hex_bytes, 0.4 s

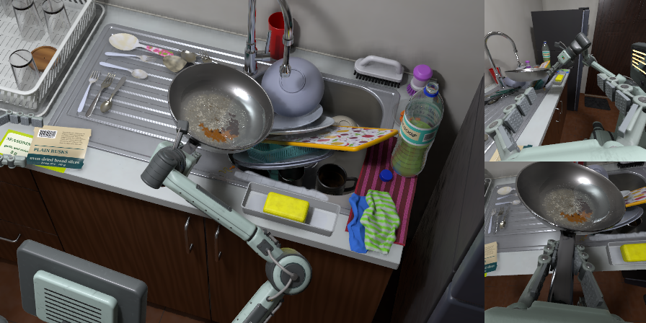R -113 1377 967, 17 71 68, 85 24 -46, 20. L -434 1261 910, 99 8 -10, -8 -22 -97, 116. Camera 1549, 1 83 56, 100 -1 0

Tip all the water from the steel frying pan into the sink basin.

95E81F79F94271690EFFF800800800800800800000
